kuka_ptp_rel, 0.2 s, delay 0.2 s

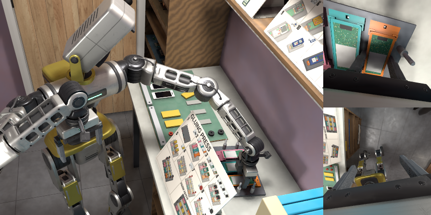R joints 107 41 -64 117 -59 115 -94, 307 -149 419, 0 0 -100, 0 -100 0, 110. L joints 79 45 -114 45 -72 63 55, 527 447 31, 0 -1 -100, 84 -54 0, 54. Torso joints 462. Base. Camera 978 -427 1211, -57 49 -66, 62 78 5

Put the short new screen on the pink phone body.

L: GRIP(68.5)
